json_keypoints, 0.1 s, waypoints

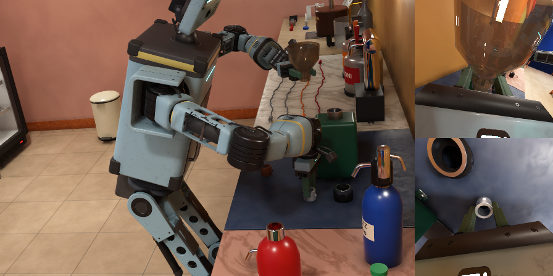R 445 -172 31, -1 1 -100, -31 -95 0, 36. L 447 162 306, 48 -88 0, -88 -48 2, 44. Base. Camera 514 -1745 889, -21 90 -38, 98 17 -13
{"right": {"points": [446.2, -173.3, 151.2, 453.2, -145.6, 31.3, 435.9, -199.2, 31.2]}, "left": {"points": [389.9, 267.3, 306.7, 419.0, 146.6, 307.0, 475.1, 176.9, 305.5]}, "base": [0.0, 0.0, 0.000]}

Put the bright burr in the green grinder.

{"right": {"points": [446.1, -172.3, 152.7, 448.1, -162.7, 32.7, 442.0, -181.7, 32.7]}, "left": {"points": [390.0, 267.1, 308.0, 420.9, 147.4, 307.5, 473.0, 175.5, 306.5]}, "base": [0.0, 0.7, 0.000]}
